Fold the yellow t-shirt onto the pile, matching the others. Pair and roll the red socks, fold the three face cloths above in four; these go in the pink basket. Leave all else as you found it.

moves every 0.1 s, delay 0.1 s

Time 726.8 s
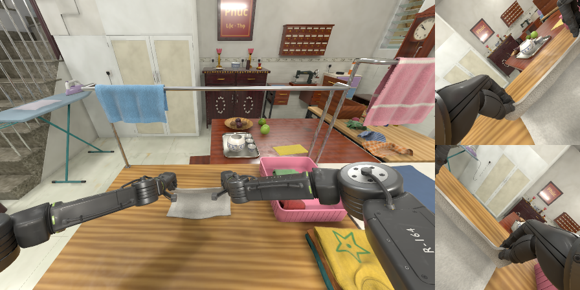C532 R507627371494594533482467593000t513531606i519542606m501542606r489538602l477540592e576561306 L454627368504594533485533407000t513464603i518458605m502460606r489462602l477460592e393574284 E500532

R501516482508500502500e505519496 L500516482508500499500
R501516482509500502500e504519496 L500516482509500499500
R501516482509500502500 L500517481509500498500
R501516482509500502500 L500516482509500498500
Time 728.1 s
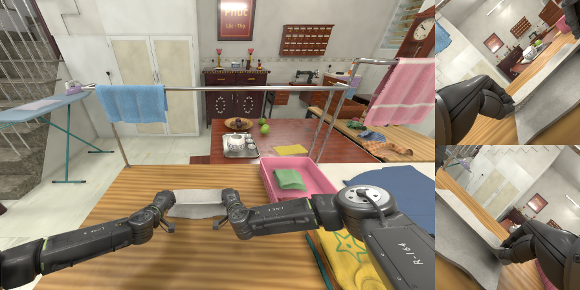C532 R507637361491587549484450585000t513531606i519542606m501542606r489538602l477540592e580574303 L454637358507587549487549414000t513464603i518459605m503460606r489462602l477460592e390586274 E500532

R501505493504500501500 L500505493504501500500
R502507490505500501500 L500507491505501499500
R502509488506500501500 L499508490505501499500
R502509487506500501500 L499509489505500499500
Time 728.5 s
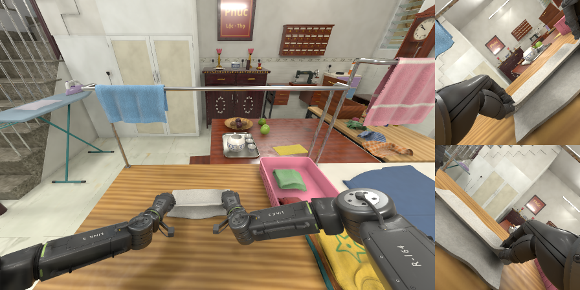C532 R507638360490585552484447583000t513531606i519543606m501542606r489538602l477540592e580576302 L454638357508585552487553416000t513464603i518459605m503460606r489462602l477460592e389587272 E500532

R501508487505500501500 L499508489505500499500
R501508487505500501500e499509497 L500508488505500499500e499506494
R501507489 L500507489504500500500
R502506491503500501500 L500505491503500500500
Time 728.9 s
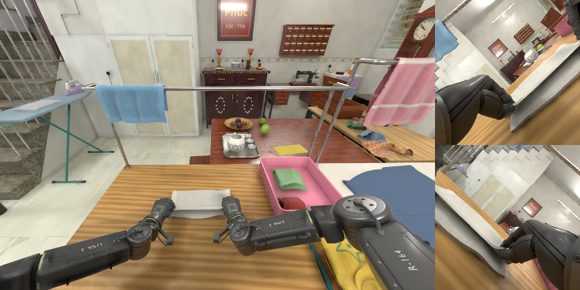C532 R508641356489582556484443580000t513531606i519543606m501542606r489538602l477540592e580580301 L454641354509582556487557419000t513465603i518459605m503460606r489462602l477460592e389590270 E500532

L499503495502500500500
hold
hold
hold
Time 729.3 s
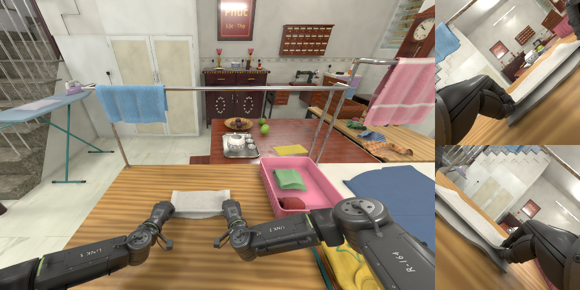C532 R508642355488581558485441579000t513531606i519543606m501543606r489538602l477540592e580581300 L454642352509581558487559420000t513465603i518459605m503460606r489462602l477460592e389591269 E500532

R501499499 L500499499
hold
Rr500501500 Lt503473485i498518491
R501499499t503525488i498488494m502496496r499507501l499504500 Lt502483492i499509496m501503497r499494501l499494501
R501498498t500502497i499507500m502509499r498516502l497519502 L500498498t500503499i500492500m500491499r499484501l498485502
R501497497499500499500t499485499i498518500m501519500r500519501l499524501 L499497497499500501500t499518501i501480501m500477501r500478500l500476500
R501496496t498482500i495520500m501514500r500517500l501519499 L499496496t499522501i500479499m501482499r501481500l501481499
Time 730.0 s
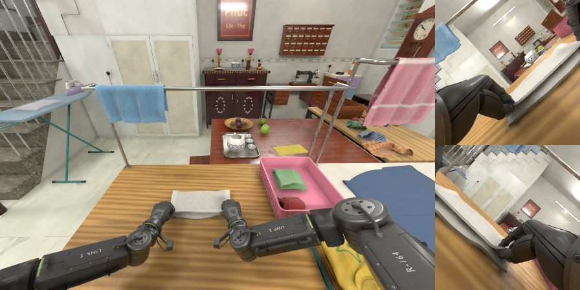C532 R508642354489581558485441579000t514532605i522543606m502546606r488545603l475545593e580581300 L454642352509581558487559420000t513464603i518457605m503457606r489456603l475454593e389591269 E500532

R501496495498500499500t499483500i497516499m501513499r501510499l502508498 L500495496t500519501i499484499m501488499r501490499l502490499
R501496495t500493499i499507499m501506499r501507499l502504498 L501495495498500500500t500508500i499494499m501494499r500495499l501496499
R501496495498500500500t500499500i500502500m500503500 L501495495498500500500t500501500m500497500
R501495495498500500500 L500496495498500500500
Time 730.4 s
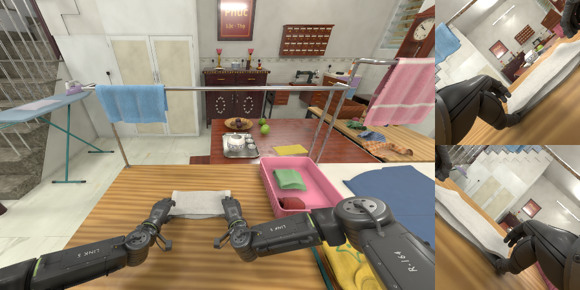C532 R508641353489582557484442580035t512515604i517564605m503563605r489561602l476563592e581580300 L453641351509582557487558419035t513486604i517436605m503439605r489438602l477436592e388590268 E500532

R501495495498500499500i500499500l500501500 L500496495498500500500r500499500
R500495495498500499500 L500496495498500500500
R500496496 L500496496
R501497497498500500500 L500497497499500501500
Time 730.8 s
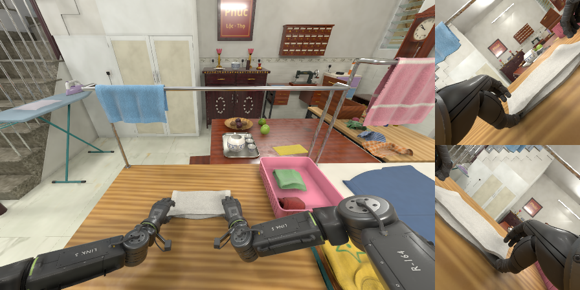C532 R508640352490583555484444581035t512516605i518563605m503563605r489564602l477565591e582579300 L453640350509583555487556418035t513484604i517436605m503437605r489436602l477435592e387589268 E500532

L500497498
R501498498
hold
hold
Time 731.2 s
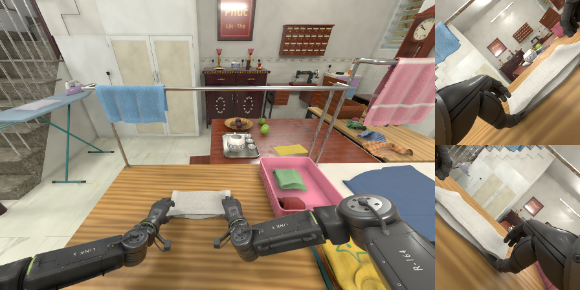C532 R508640351490584554484446582035t513516605i518563605m503563605r489564602l477565591e582579300 L453640349508583554486555418035t513484604i517436605m503437605r489436602l477435592e387588268 E500532

hold
hold
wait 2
R500498502 L501498502499500500500
R499497505498500500500 L502496505498500500500
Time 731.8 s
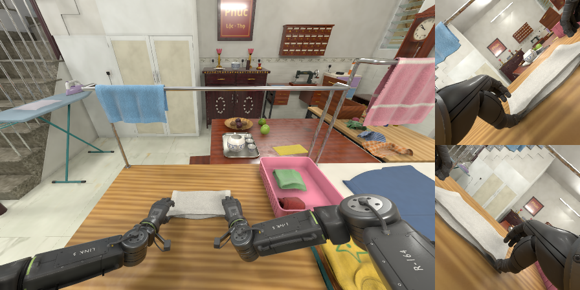C532 R508639351490584553484446582035t513516605i518563605m503563605r489564602l477565591e582579300 L453639349508584554486555418035t513484604i517436605m503437605r489436602l477435592e386588268 E500532

R498495510497500499500 L502495510496500500500
R497495513495500499500 L502495514494500500500
R497495516494500499500e493489506 L502495517494500501500
R497496517494500499500e493488506 L502496518493500501500
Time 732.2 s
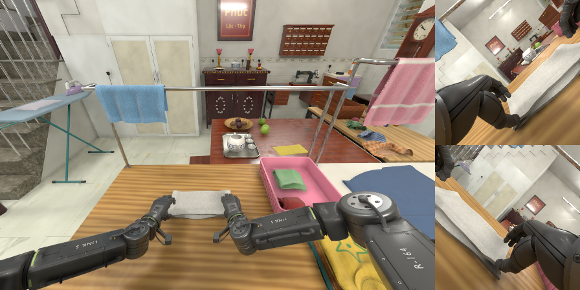C532 R508639354491586550483449584035t513516605i518563605m503563605r489564602l477565591e582577301 L453638352508586551486551415035t513484604i517436605m503437605r489436602l477435592e387587270 E500532

R498498518495500500500e492489506 L502498519494500501500
R500501518495500500500e492493505 L501501519495500501500
R501505517496500500500 L501504517496500500500
R501507513497500499500 L501507513
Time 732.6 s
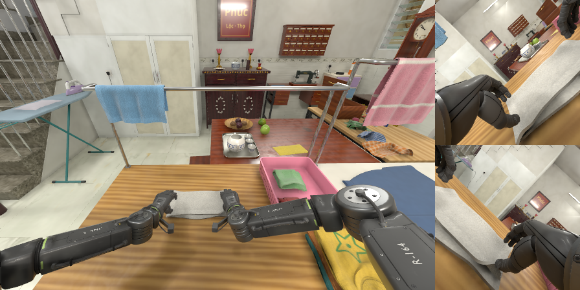C532 R507639360491589545483454587035t513516605i518563605m503563605r489564602l477565591e580574303 L454639358507589545486546412035t513484604i517436605m503437605r489436602l477435592e389585274 E500532

R500509508 L501509508498500500500
R500509504 L500509504
R500507501 L501507501
hold
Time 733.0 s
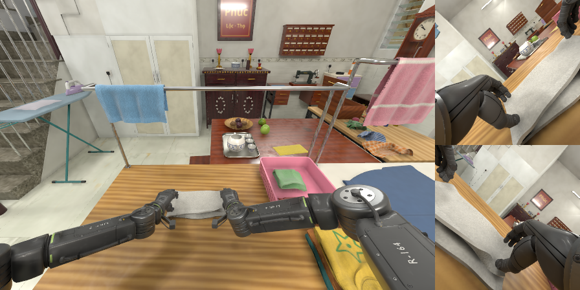C532 R507641363492590543483456588035t512516605i518563605m503563605r489564602l477565591e578575303 L454641361507590543486544411035t513484604i517436605m503437605r489436602l477435592e391586276 E500532

R501502500
Rt500499500
L500500500
hold
Rt500498500
R501501497 L500500497
R501501495t500497500 L500500494t501501501
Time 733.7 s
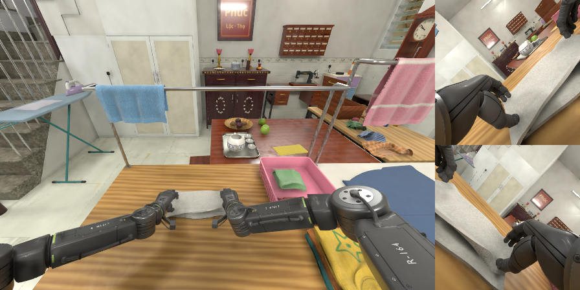C532 R507642363492590543483456588034t512517604i518563605m503563605r489564602l477565591e577575303 L454642361507590543486543411034t512484604i517436605m503437605r489436602l477435592e392587277 E500532

R501501491 L500500490
R501501487 L501499487
R500501484500500501500t500495500 L501499484t500503500
R501501484 L501500483t500504500
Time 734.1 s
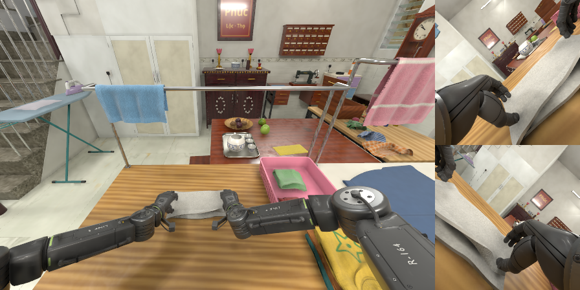C532 R507642361492590543483456588032t512518604i518563605m503563605r489564602l477565591e578576303 L453642359507590543486543411033t513482605i517436605m503437605r489436602l477435592e391587275 E500532

R501501484t501494501 L500500483501500501500e495498494
R501501484t501494501 L500500483t500504500
R500501483t501493501 L500500483
R500502483t500493501e502501499 L500500483t500504500
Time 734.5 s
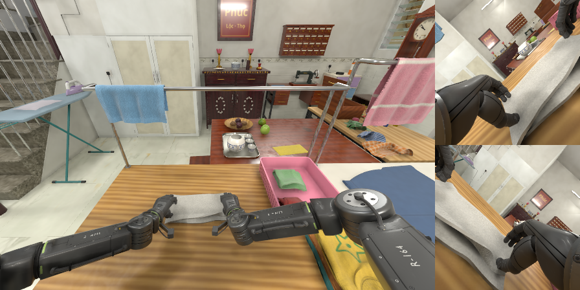C532 R507642357491590543483456588033t513518604i518563605m503563605r489564602l477565591e580577302 L454642354507590543486544411034t513483605i517436605m503437605r489436602l477435592e389587273 E500532

R500502485 L500500485
R501502488t500492501 L500500488t500504500
hold
Rt500491501
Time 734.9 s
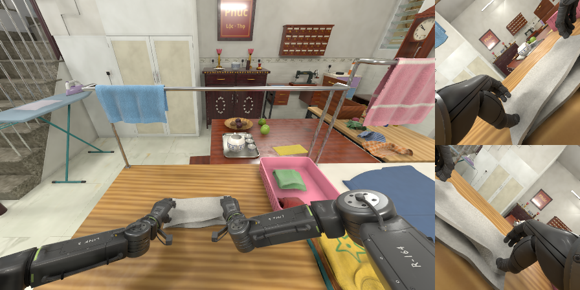C532 R507642353491590543483456588033t513518604i518563605m503563605r489564602l477565591e580577302 L453642350507590544486544411035t513484604i517436605m503437605r489436602l477435592e387586271 E500532

hold
Rt500491501
Rt500490501 L501500499
hold
R501500498499499500500t500489501 L501499499t499505501i500499501m500498500r500499500l500498500
R502493497 L500491498499501500500
R504483495499498500500 L500481497498503500500t500505501i500499500
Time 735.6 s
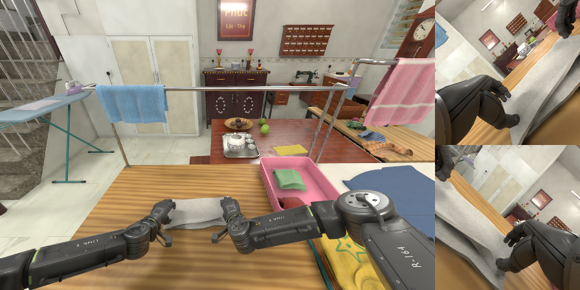C532 R507642352491590543483456588033t513517605i518563605m503563605r489564602l477565591e581577302 L453642349507590544486544411035t513485604i517436605m503437605r489436602l477435592e387586270 E500532

R507475492499497499500t500490500e513481499 L500473498496506501500t500505500
R510470489498497499500t499494499e516476498 L502469498495510502500t500501500
R513471487499496499500t500502499 L505472500494514502500t500498500
R516475485499495500500t500508500 L509476502494517503500t500497500
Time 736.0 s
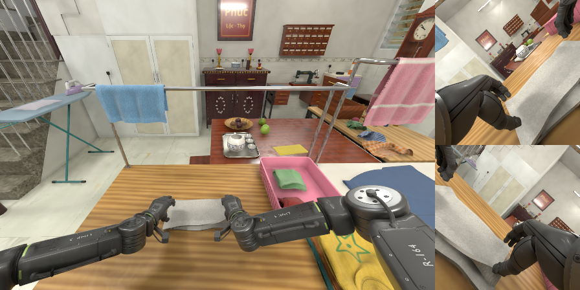C532 R508636350491591542481457588044t513507605i518563605m503563605r489564602l477565591e584572301 L453636348508591540481541411042t512490605i517435605m503435605r489436602l477433592e385582270 E500532

R519480484499495500500t500508500 L514481505494519503500
R522484483499494500500 L519484506494521503500t500498499
R523486483499494500500 L523486507494521502500
R524488483499494500500 L525488508494521502500t500499500e512473526
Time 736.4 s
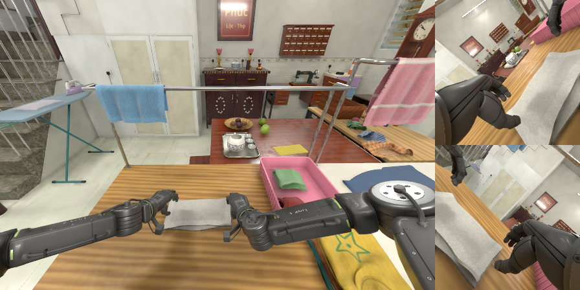C532 R513629346489591540476459588036t513514605i518563605m503563605r489564602l477565591e592566298 L457630349512594532463534414039t512487605i517435605m503435605r489436602l477433592e384575273 E500532

R523490483499495500500 L526491508494521503500
R523492483499495500500e524490481 L527493507494521503500
R522495484500495500500e523491481 L526495506494520504500
R521496485500495500500 L525496505494520504500
